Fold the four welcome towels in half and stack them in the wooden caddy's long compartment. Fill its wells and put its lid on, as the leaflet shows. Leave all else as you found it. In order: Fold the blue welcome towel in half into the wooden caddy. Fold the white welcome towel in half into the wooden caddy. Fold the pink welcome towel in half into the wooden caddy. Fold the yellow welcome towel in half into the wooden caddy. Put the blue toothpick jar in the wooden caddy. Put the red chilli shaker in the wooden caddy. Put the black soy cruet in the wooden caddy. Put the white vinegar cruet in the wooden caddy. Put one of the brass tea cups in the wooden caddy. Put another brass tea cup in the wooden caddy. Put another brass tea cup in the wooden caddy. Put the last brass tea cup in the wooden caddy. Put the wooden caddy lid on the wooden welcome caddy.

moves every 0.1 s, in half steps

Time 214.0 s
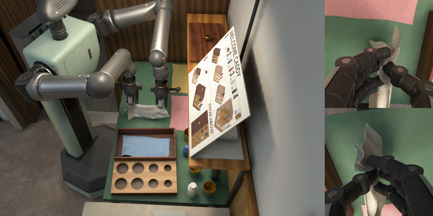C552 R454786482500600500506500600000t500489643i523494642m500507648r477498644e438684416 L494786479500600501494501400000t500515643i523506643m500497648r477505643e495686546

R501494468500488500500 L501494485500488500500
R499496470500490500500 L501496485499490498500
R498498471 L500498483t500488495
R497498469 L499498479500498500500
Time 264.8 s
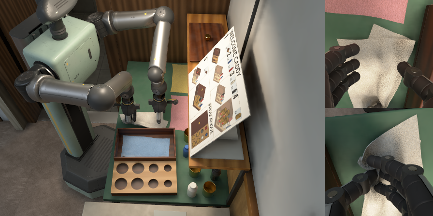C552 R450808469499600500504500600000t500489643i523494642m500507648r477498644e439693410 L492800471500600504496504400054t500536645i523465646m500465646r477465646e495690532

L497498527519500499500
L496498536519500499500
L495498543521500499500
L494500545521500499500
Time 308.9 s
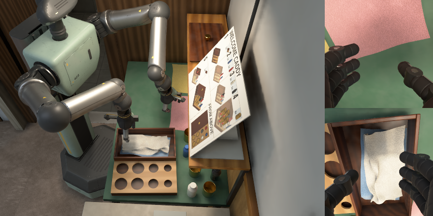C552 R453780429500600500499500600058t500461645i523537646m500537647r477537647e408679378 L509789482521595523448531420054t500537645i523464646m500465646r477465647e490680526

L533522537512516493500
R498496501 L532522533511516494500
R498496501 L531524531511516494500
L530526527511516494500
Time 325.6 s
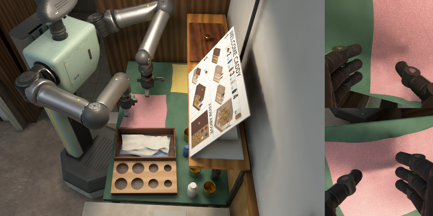C552 R448801482500597524504476597047t500467645i523532646m500531647r477531647e434703397 L476797513500597523496523403047t500533645i523468646m500469646r477469647e496692555

R501500515491500499500 L535502474489500500500
R502502516489500500500 L532502466491500499500
R503502518487500500500 L532504460491500499500
R503504520487500500500 L530508455489500500500
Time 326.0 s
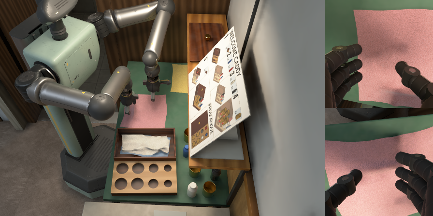C552 R449802485500599516504484599047t500467645i523532646m500531647r477531647e438701406 L484798506500599516496516401047t500533645i523468646m500469646r477469647e497693556

R504506522490500502500 L527512453489500500500e503506484
R502506523490500502500 L524514457489500500500
R501508521489500500500 L522514457489500500500
R501510519489500500500 L518516461489500500500
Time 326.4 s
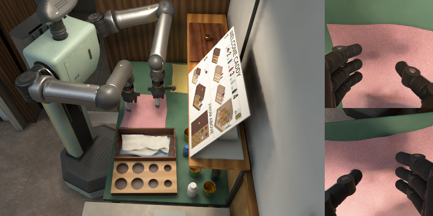C552 R450804490499600508504492600047t500467645i523532646m500531647r477531647e442701417 L490802496500600509496509400047t500533645i523468646m500469646r477469647e497695554

R500512517489500500500 L512518470489500500500
R499514513489500500500 L507520478491500499500
R498518507492500501500 L504524488494500500500
R497526503 L500530494496500500500
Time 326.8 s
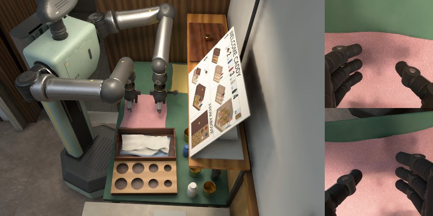C552 R450807493498600501504499600047t500467645i523532646m500531647r477531647e445702426 L492807492499600503495503400047t500533645i523468646m500469646r477469647e498699553

R498534501 L498532494
R498530501 L497528497
R497520499 L497520499
R497510499
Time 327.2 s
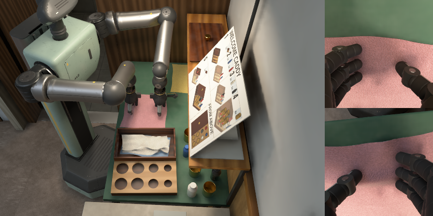C552 R450813493498600501504499600047t500467645i523532646m500531647r477531647e445706427 L492813492500600502496502400047t500533645i523468646m500469646r477469647e499703552

Re500496500
L498500501
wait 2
R498500501
R498502501r500501500 L497502499
R497504499
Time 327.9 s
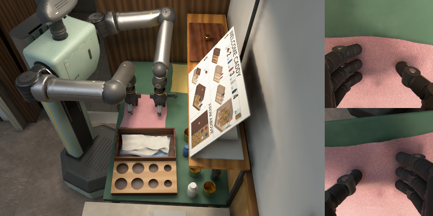C552 R450813493499600501504499600047t500467645i523532646m500531646r477531646e446706428 L492813492500600502496502400047t500533645i523468646m500469646r477469647e499703552

L498502501
hold
L498504501
Li500501500
Rr500502500
Rm500501500r500502501 L498502501
Li500501501
Rt500499501
Rr500503501
hold
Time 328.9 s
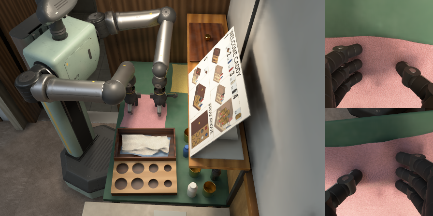C552 R450813493499600501504499600047t500467645i523532646m500532646r477531646e445706428 L492813492500600502496502400047t500534645i523469647m500469646r477469647e499703552

hold
Rt500503500i500497500m500497500r500497500 Lt500496500i500504500m500503500r500503500
Rt500507500i500493500m500493500r500493500 Lt500493500i500507500m500507500r500507500
Rt500510500i500490500m500490500r500490500 Lt500489500i500511500m500510500r500510500
Rt500513500i500488500m500488500r500488500 Lt500488500i500513500m500511500r500512500
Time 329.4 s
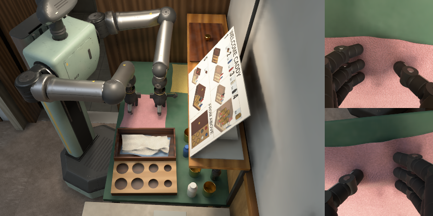C552 R450813493499600501504499600039t500470645i523527646m500527646r477530647e446706428 L492813492500600503496503400037t500529645i523470647m500474646r477474647e499703552

Rt500513500i500489500m500489500r500500499 Lt500488500i500500499m500511500r500511500
Rt500505499i500498500m500498500r500496499 Lt500494498i500506498m500503499r500503499
Rt500511496i500496498m500496498r500490498 Lt500488496i500512497m500506498r500506498
R497502499t500515494i500493498m500493498r500486498 Lt500485493i500516497m500507497r500507497
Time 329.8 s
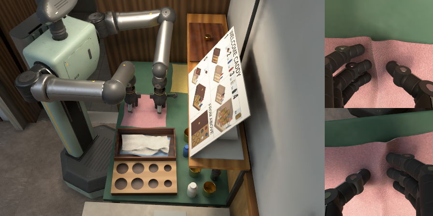C552 R450813493499600501504499600022t500479645i523519646m500519646r477528646e445706428 L492813492500600503496503400018t500518644i523472646m500482646r477483646e499703552

Rt500515494i500492498m500492498r500486498 Lt500487495m500507498r500507498
R497502499 Li500511498
R497502499t500507498i500495499m500495499r500493499 L497500497t500495499i500507499m500504500r500504500
Rt500505499i500496499m500496499r500494499 Li500505500
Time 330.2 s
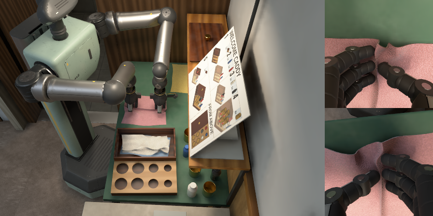C552 R450814493499600501504499600000t500493639i523512644m500511644r477516645e446706428 L492813492500600502496502400002t500507640i523486644m500488644r477489644e499703552

R497502497t500503500 L497502499r500503500
R497504497t500501501i500498500m500497500 Lt500497500i500503500
Rt500499501i500500501m500498500r500499500 Lt500500501i500501501m500503500r500500501
Rt500497503m500499501r500500501 Lt500502502i500500501m500502500r500498501
Rt500496503i500502502m500500501 Lt500503502i500499501m500501501
Rt500495502r500501501 Lt500503502r500498501
Rt500496502 Lt500503502m500500501
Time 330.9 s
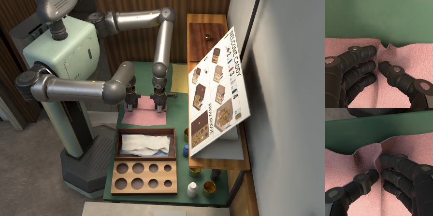C552 R450814493499600501504499600002t500491643i523510645m500511645r477513645e446706428 L492813492500600502496502400004t500510643i523488645m500488645r477490645e499703552

Lt500503501
Lt500503501r500499501
Rt500497502m500501501r500502502
Rt500501500i500499500m500499500r500500501 Lt500499500i500500501m500502500r500501500
Rt500506498i500496499m500496499r500497500 Lt500493497i500504500m500505499r500504499
Rt500512494i500493497m500492497r500493498 Lt500487494i500507498m500508497r500507497
Rt500512494i500493497 Lt500487494i500507498
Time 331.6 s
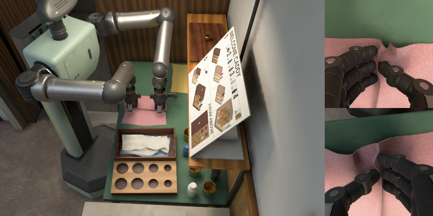C552 R450814493499600501504499600000t500493642i523506644m500510645r477511645e446706428 L492813492500600502496502400001t500507642i523490645m500489645r477494644e499703552

Rt500511495i500494498m500492498r500493498 Lt500489495m500508497r500505498
Rt500511495 Li500504499
Lt500490495m500510497
Rm500490497r500497499 Lr500504499
Rt500511494 Lt500490495
hold
Rr500497499 Li500502500
R497502497 L497502499
R497500497 L497500499
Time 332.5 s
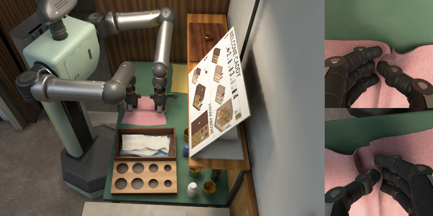C552 R450814493499600501504499600000t500494642i523503643m500511645r477507644e446706428 L492813492500600502495502400000t500506642i523495644m500488645r477495644e499703552

R497494497i500498499 L497496499t500489495m500511497
R497488499m500490497r500497499 L497490499i500501499
R498484501 L497484499i500501499
R496482501i500498500 L498482501t500489494i500501499r500504499
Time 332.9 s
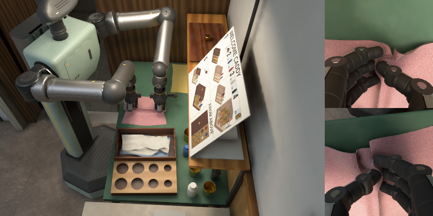C552 R450812493498600501504499600000t500494642i523502643m500511646r477506644e445705427 L492811492500600502496502400000t500505642i523496643m500489646r477497644e499702552

R496478500 L498480501i500501500m500511497
R497478499 L497480499
R497480499m500489497 L497482499
R498484501r500497499 L497484499t500489495i500501500m500512496
